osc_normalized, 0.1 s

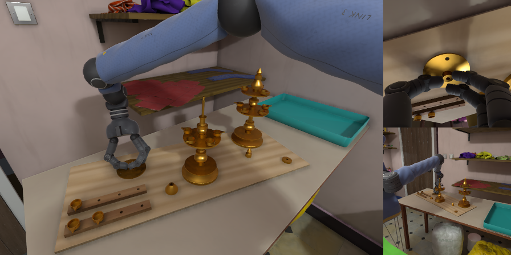R 827 28 22, -43 6 -90, -44 -88 15, 9, tips 0 -19 158, 15 18 160, -15 8 159. Camera 282 136 478, 73 -48 -49, -55 -84 2

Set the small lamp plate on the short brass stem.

[0.000, -0.001, 0.009, 0.000, 0.000, 0.000, 1.00, 0.000, 0.000, 0.000, 0.000, 0.000, 0.000, 0.000, 0.000, 0.000]
